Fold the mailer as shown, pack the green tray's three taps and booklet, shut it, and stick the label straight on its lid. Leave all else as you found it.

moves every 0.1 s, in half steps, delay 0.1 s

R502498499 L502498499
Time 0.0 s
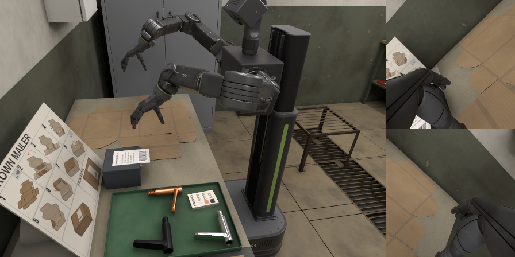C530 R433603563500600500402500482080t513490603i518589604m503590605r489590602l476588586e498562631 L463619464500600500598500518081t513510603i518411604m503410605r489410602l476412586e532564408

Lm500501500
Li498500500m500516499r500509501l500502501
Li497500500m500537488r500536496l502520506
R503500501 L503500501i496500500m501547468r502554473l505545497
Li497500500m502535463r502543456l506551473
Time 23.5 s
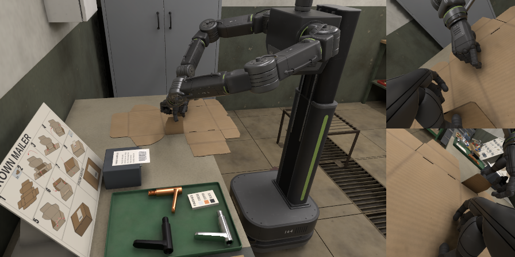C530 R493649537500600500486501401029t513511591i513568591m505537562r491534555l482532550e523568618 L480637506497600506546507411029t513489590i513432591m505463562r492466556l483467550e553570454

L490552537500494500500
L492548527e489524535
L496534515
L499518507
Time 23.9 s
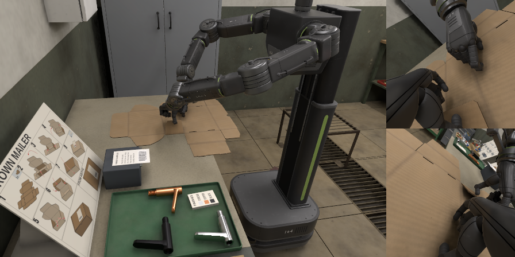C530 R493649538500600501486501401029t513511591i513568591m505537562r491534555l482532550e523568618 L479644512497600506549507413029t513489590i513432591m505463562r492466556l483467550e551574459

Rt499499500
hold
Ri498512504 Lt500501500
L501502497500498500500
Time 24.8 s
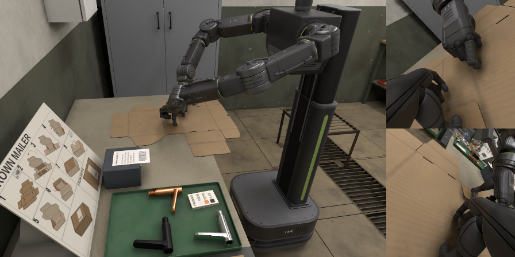C530 R493649538500600500486500401029t513511591i513568591m505537562r491534555l482532550e523568618 L479646513497600506550507413029t513489591i513432591m505463562r492466556l483467550e551574460

R502518499 L507460486500502500500
R502520499i498511504 L515430474
L526410465t501500500
R503522501 L545408458500498500500e535428426
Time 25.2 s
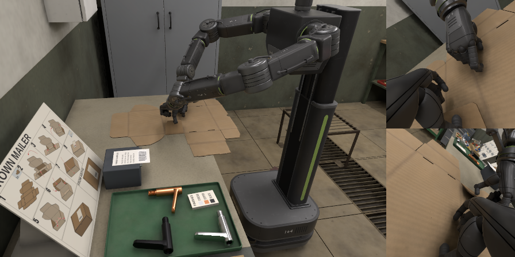C530 R493649537500600500486500401029t513510591i513568591m505537562r491534555l482532550e523568618 L480641512497600506549507413029t513490591i513432591m505463562r492466556l483467550e551571457

R503524501 L571420453502494499500t500499500e555422412
L597442462503488501500
R503526501 L617474483505482502500
Rt500501500 L623502507509480505500
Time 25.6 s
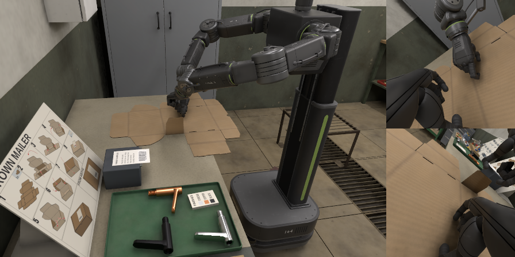C530 R493649537500600500486500401029t513510591i513567591m505537562r491534555l482532550e523569618 L492626504495600506553508415029t513489591i513432591m505463562r492466556l483467550e562555440

L622522525511482504500e550478454
Re500514489 L616530536512484503500e557538455
L613536542513484505500e575600452
Ri498512504 L613540544514482507500e584622458
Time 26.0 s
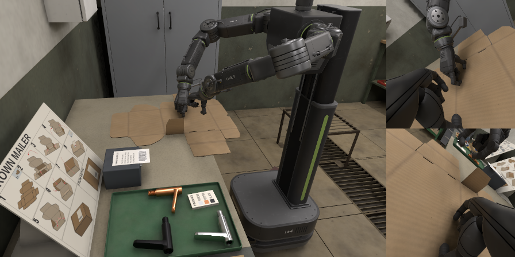C530 R493649538500600500486500401029t513511591i513568591m505537562r491534555l482532550e523569618 L510629508491599509560512421028t513489591i513432591m505463562r492466556l483467550e569553434

L611542547514480511500e585626474
L607542553515480513500
L601544560515480515500
L596544565515482515500
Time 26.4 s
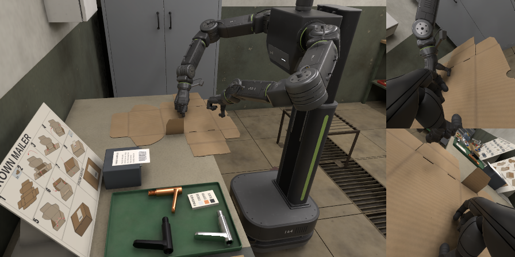C530 R493649537500600500486500401029t513511591i513568591m505537562r491534555l482532550e523569618 L529635516485598515567521429028t513489591i513432591m505463562r492466556l483467550e582574429

L581550560515486515500
Rt500501499 L561556549515488513500
L533558531511494510500
L508556514508496508500
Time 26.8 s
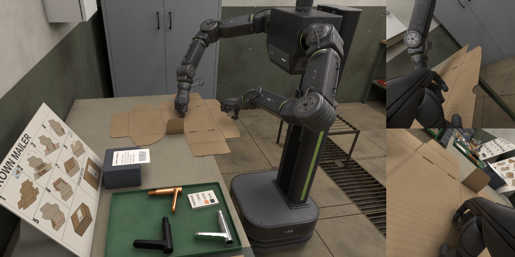C530 R493649537500600500486500401028t513511590i513568591m505537562r491534555l482532550e523569618 L544644527474594522572534439028t513489591i513432591m505463562r492466556l483467550e596596434

R503526501 L484538503
L467522495
Rt500499500 L469506494
L478502494
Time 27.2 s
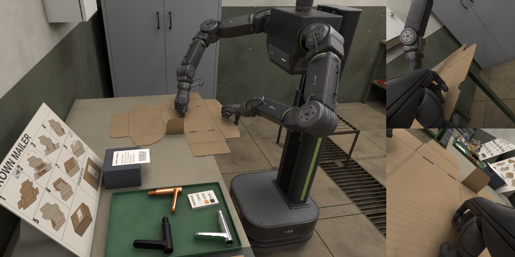C530 R493649537500600500486500401027t513512590i513568591m505537562r491534555l482532550e523569618 L541650528472593524571537440028t513489591i513432591m505463562r492466556l483467550e596598436

L489500496t499500500
Lt497499500
Rt501498500
Lt495499499
L490492498497502499500
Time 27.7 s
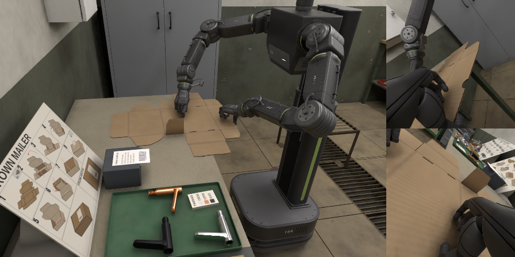C530 R493649537500600500486500401028t513512590i513568591m505537562r491534555l482532550e523569618 L541650528471593524572537441030t516490591i513432591m505463562r492466556l483467550e596598436

L488472499495502493500t494498499e464472492
Ri499512504 L481452497490502487500t494498499
L472440497486502484500t494498499
Rt501498501 L463438495483502481500t494497499
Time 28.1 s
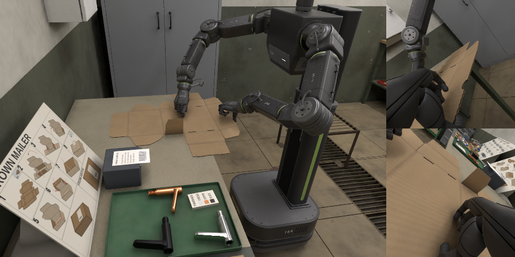C530 R493649537500600500486500401028t513512590i513568591m505537562r491534555l482532550e523569618 L539644528476595520573531440030t514490591i513432591m505463562r492466556l483467550e590593435

L454442494483502481500
Rt501497501i499511504 L444450492482502479500
Rt500497500 L437462491485502480500
L432472489486502484500t496497499
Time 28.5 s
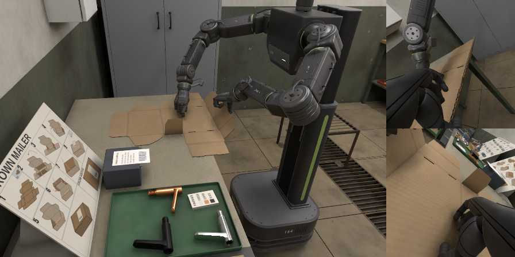C530 R493649537500600500486500401028t513512591i513568591m505537562r491534555l482532550e523569618 L533636527485598512576519438029t512490591i513432591m505463562r492466556l483467550e581587435

L428482486490502487500t497497499
Rt500496500i499510504 L427492484491502491500t498497499e456460515
L427502484e463468516
L430512485497502497500t499498499
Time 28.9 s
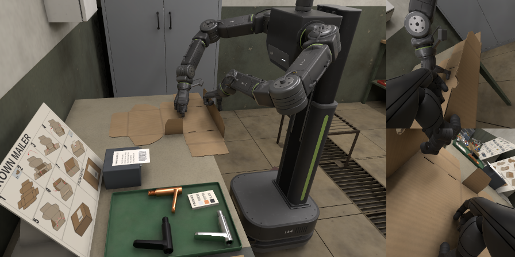C530 R493649537500600500486500401028t513512591i513568591m505537562r491534555l482532550e523569617 L521634524493600506576510436028t511488590i513432591m505463562r492466556l483467550e570578438

L434522485t499499499
L444526488
Rt500496500 L463520490
Lt499500500
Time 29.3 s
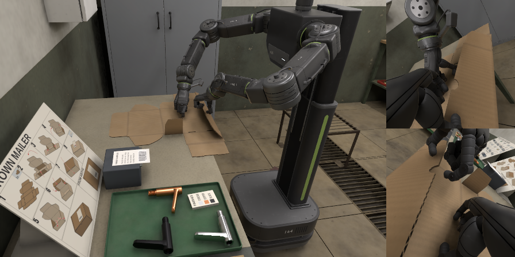C530 R493649537500600501486501401028t513512591i513568591m505537562r491534555l482532550e523569617 L512637522494600506576509436027t512488590i513432591m505463562r492466556l483467550e567577441

L492504497
hold
Ri499510504 Lt497500500
Rt500495500 L497502497t497502500i499498500
L498478496t498507506i499493507
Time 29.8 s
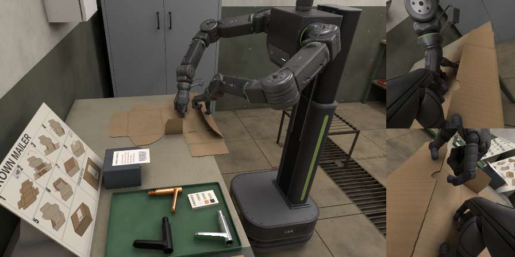C530 R493649537500600501486501401028t513512591i513568591m505537562r491534555l482532550e523569617 L511637522493600506576509436029t514489590i513432591m505463562r492466556l483467550e567577441

L499446494t496514511i499488513
L521428478499504498500t495517512i500487512
L547428457497508497500t492515506i501489506
Rt499495500 L573442437495512493500t497508501i501494501
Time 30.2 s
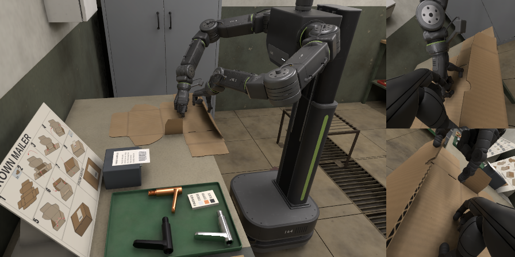C530 R493649537500600501486501401028t513511591i513568591m505537562r491534555l482532550e523569617 L514628519494600505575508435056t510508603i512415605m505463562r492466556l483467550e569571437

L589456424494514492500t499503498i500496499e579442432
L596466416494516492500t503501499
L600470414494516492500t503500500
L602478413494522492500t503500501i500499500
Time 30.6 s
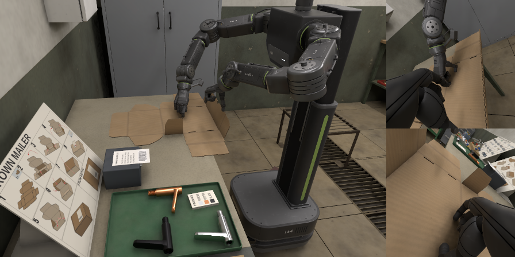C530 R493649537500600501486501401028t513511591i513567591m505537562r491534555l482532550e523569617 L529621506497600502570504429061t511510602i512411604m505463562r492466556l483467550e584562426

Rt499496499 L603488415495530493500
L599502417496538495500
L592516422498542496500
L575540432499540498500
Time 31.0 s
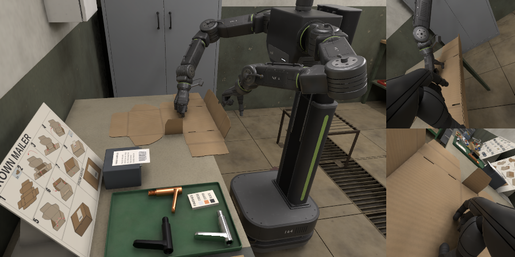C530 R493649537500600501486501401028t513511591i513567591m505537562r491534555l482532550e523569617 L546620492499600500555500417061t513510603i513411604m505463562r492466556l483467550e605558419

L555566445499536498500
L532590459499528498500
L514600472499520498500
Ri499511504 L503580483499512498500
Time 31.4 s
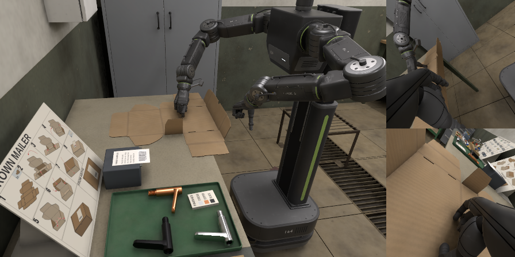C530 R493649537500600501486501401028t513511591i513567591m505537562r491534555l482532550e523569617 L553631485500600500541500409061t513510603i513411604m505463562r492466556l483467550e612559419

L500546491
L499518498500502500500
L500504500
hold
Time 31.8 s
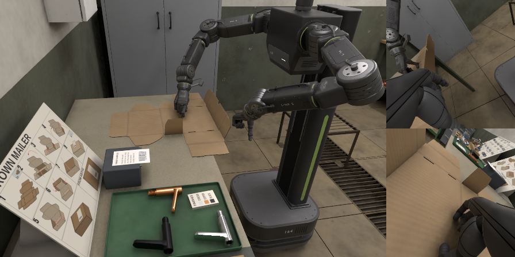C530 R493649537500600501486501401028t513511591i513567591m505537562r491534555l482532550e523569617 L553639483500600500537500407061t513510603i513411604m505463562r492466556l483467550e610562419

Ri499512504
L488502499500498500500
L464508494500490500500
Rt499496498 L440510492500478500500
L424510496500468500500e450502507
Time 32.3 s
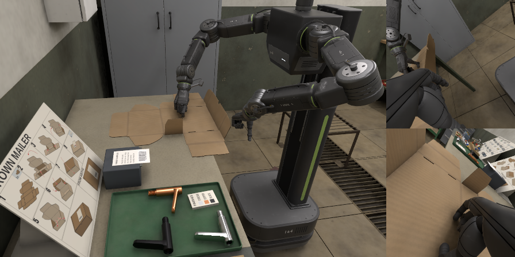C530 R493649537500600501486501401028t513511591i513567591m505537562r491534555l482532550e523569617 L551639483500600500539500408061t513510603i513411604m505463562r492466556l483467550e609562419

L419506505500462500500e445502509
L421504520500460500500e440508513
L428502534500460500500
Rt499497499 L438500552498460501500
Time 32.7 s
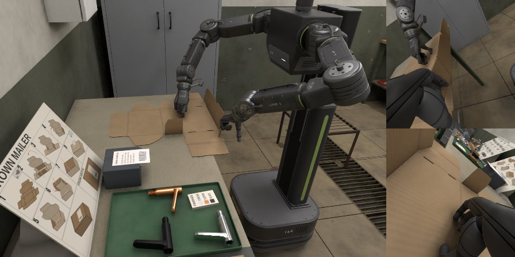C530 R493649537500600501486501401029t513510591i513567591m505537562r491534555l482532550e523569617 L539641482500600500556500417061t513510603i513411604m505463562r492467555l483467550e600563420

L449500562498462501500
Rt499498499 L464500573500464500500
L482500578501470502500i500496499
L502500578501478502500
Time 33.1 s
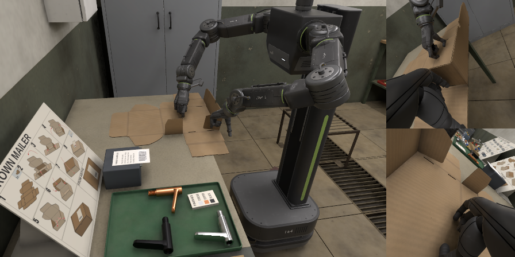C530 R493649537500600501486501401029t513510591i513567591m505537562r491534555l482532550e523569617 L530641492501600499573499431060t513510603i512414605m505463562r492466556l483467550e591568424

Ri499512504 L518498571501486502500i500496499
Rt500498499 L535498559
Ri499512504 L539500544i501497499
L527500527
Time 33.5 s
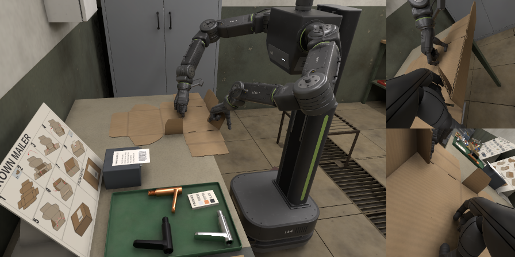C530 R493649537500600500486500401029t513511590i513568591m505537562r491534555l482532550e523569617 L533641505500600500580500439061t513510603i512410603m505463562r492466556l483467550e586575428

L509494509
L485474496
L472452486i501501500
L468432481i501501501e491448489
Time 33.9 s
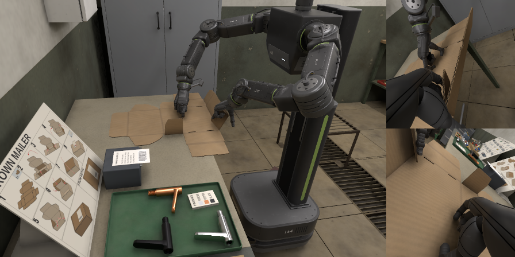C530 R493649537500600500486500401029t513511590i513568591m505537562r491534555l482532550e523569617 L534638507500600500580500439062t513510603i513409603m505463562r492466556l483467550e586574428

L472420477500504500500e500444485
L481412476500506500500i500501501
L489420476499506498500
Ri499511504 L495448483
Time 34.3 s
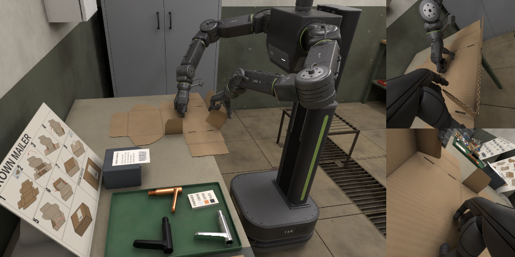C530 R493649537500600500486500401029t513511590i513568591m505537562r491534555l482532550e523569618 L530625503500600500578500438061t513510603i513410603m505463562r492466556l483467550e586565425

L496476491
hold
hold
hold
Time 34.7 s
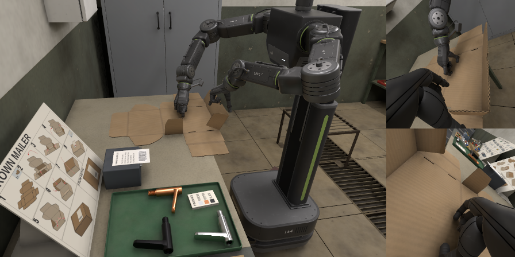C530 R493649537500600500486500401029t513511590i513568591m505537562r491534555l482532550e523569618 L529620501500600500578500437060t513510603i513412604m505463562r492466556l483467550e587563425

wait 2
Rt500497499
Rt501497499 L497502499
hold
Ri499510504
L500502500
hold
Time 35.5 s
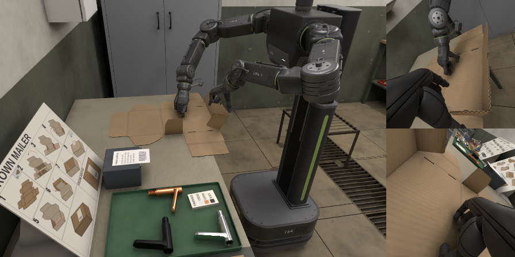C530 R493649537500600500486500401029t513511590i513568591m505537562r491534555l482532550e523569618 L529620501500600500578499437060t513510603i513412604m505463562r492466556l483467550e587563425

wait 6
R506490508504502498500 L482504514t500492501i500505501
R503460516e497460517 L465508529500498500500t500489497i499510497
R480452544499498498500t501499500 L451510542500496500500t500486491i500512491
R452458574496492500500t500501500i501498500 L451508548500494500500t500487487i500509488
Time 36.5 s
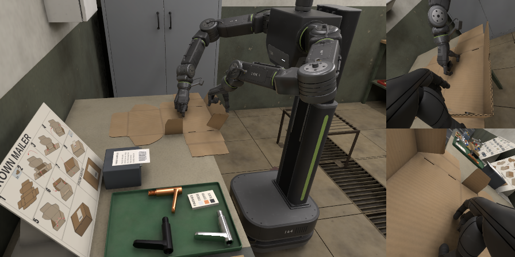C530 R493648538500600501485501401034t513510591i512575594m505537562r491534555l482532550e523567619 L527621503501600500578499437050t513503604i513419606m505463562r492466556l483467550e584564426

R433476600494486501500i501492498 L454506549500494500500t500491490i500507490
R424490610492482501500i501491497 L452508550498494501500t500493498i500506499m500500499r500500499l500500499e438508543
R420496612492482501500 L451510548498494501500t500501499i500501498m501500500r500499500l499500500
R423502604492482501500 L450512544498494501500t500499500i500502499r500499500l500499500
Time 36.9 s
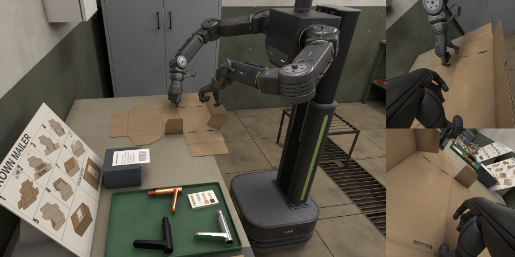C530 R482642554501600498493498400030t513510591i513569592m505537562r491534555l482532550e527571629 L517623512501600499580499440029t513489593i513431595m505463562r492466555l482467550e571567434

R441518583492486501500 L450514544500494500500t500489497i501511496m500500498r500500499l500499499
R460532557 L451520543500494500500t500499498i500501498m499500500r500501500l501500500
R481530530498496501500 L462540537t500493497i501507496m500500499r500500499
R492518512 L472560526500496500500t500505500i499495500m500500501r500500501
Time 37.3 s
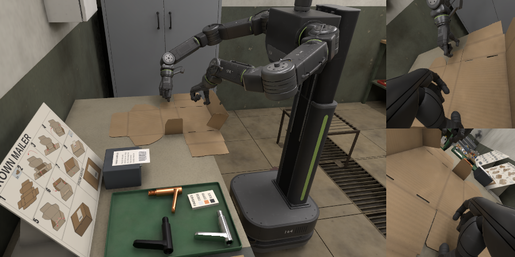C530 R471645567501600493500493400029t513510591i513568592m505537562r491534555l482532550e528577627 L508626519502600499582498443023t513485591i513436591m505463561r492466555l482467549e563570442

L486578513t500504500m500500501
L496586506
L503590501e502544519
L504588498
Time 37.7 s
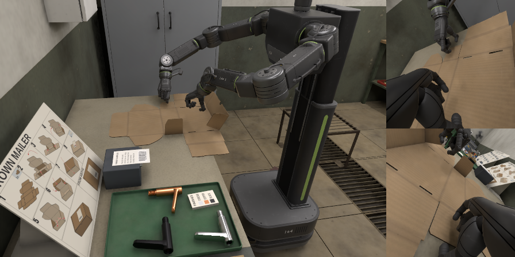C530 R471647568501600493501493400029t513510591i513568592m505537562r491534555l482532550e528577626 L505638522502600499583497444028t513488591i513433592m505463562r492466556l483467550e562578446

L504572498
L503552501
L502528499
Li500499501
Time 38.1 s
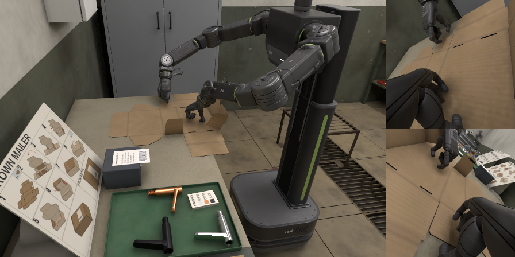C530 R471647568501600494501494400029t513510591i513568592m505537562r491534555l482532550e528577626 L505649522502600499583498444028t513489590i513434590m505463562r492466556l483467550e562582448

L504514498
hold
Li500498502
Lt500501500
hold
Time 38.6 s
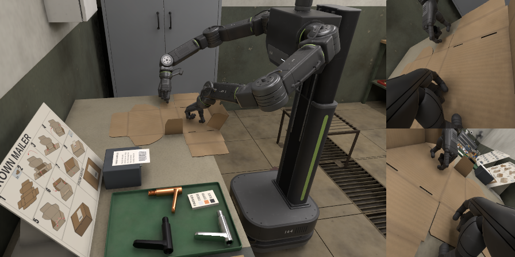C530 R471647568501600494501494400029t513510591i513568592m505537562r491534555l482532550e528577626 L505649522501600499583499444028t513489591i513434591m505463562r492466556l483467550e562582448

Li499498503
Li499497503
Lt499502501
hold
Li499496503
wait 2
R498508496 Li499495503
R499514494
R500516491 Lt498501500i499494503
R502512490
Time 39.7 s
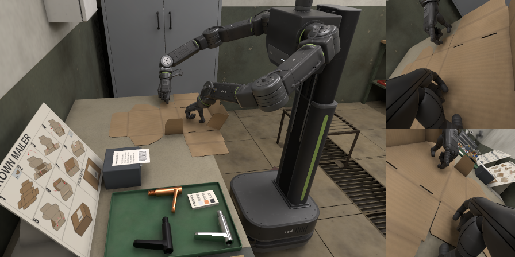C530 R471648567501600494501494400029t513510591i513568592m505537562r491534555l482532550e528578625 L505649522501600499583499444028t513489591i513434591m505463562r492466556l483467550e562582448

R501508488
R501504488
R501500488 Lt499502500i499493503
R503498488t500501500
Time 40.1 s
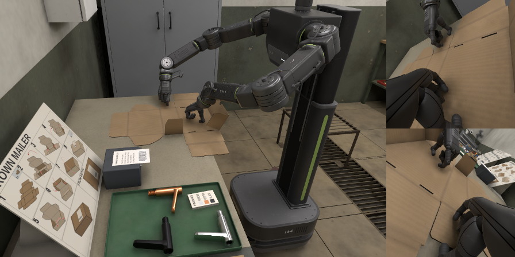C530 R471649566501600494501494400029t513510591i513567592m505537562r491534555l482532550e528579624 L505649522501600499583499444028t513489591i513434591m505463562r492466556l483467550e562582448

R502490490e495488498
R503478492 Li499492504
R501462488t500502499
R504452485t499502499
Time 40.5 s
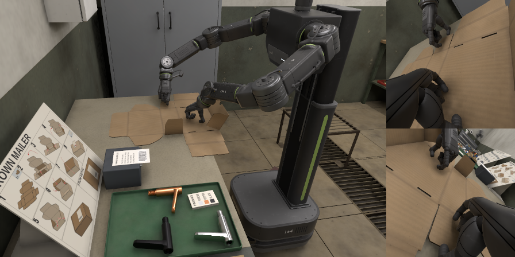C530 R471646565500600494501494400030t513509592i513568592m505537562r491534555l482532550e527576624 L505649522501600499583499444028t513489591i513434591m505463562r492466556l483467550e562582448

R505448476 Li499491504
R507450471t500503498
R506456464
R507462462t500504498 Li498490504
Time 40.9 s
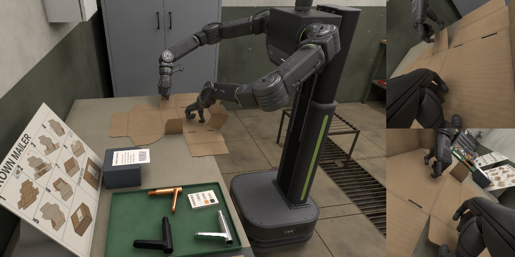C530 R472638561500600494501494400029t513510591i513568592m505537562r491534555l482532550e527572626 L505649522501600500583499444028t513489591i513434591m505463562r492466556l483467550e562582448

R507472462
R505484472497498499500
R499500507487498499500 Li499489503
R493518543476500500500e518530525
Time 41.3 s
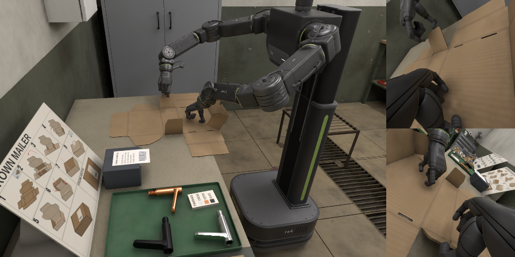C530 R473634557500600492501492400027t513512590i513568592m505537562r491534555l482532550e526570625 L505649522500600500583500444029t512489591i513433591m505463562r492466556l483467550e562582448

R488542562470500500500
R489558559470500500500t500499500 Lt500502500
R495564537478500501500t500498501
R499560513 Li498489503
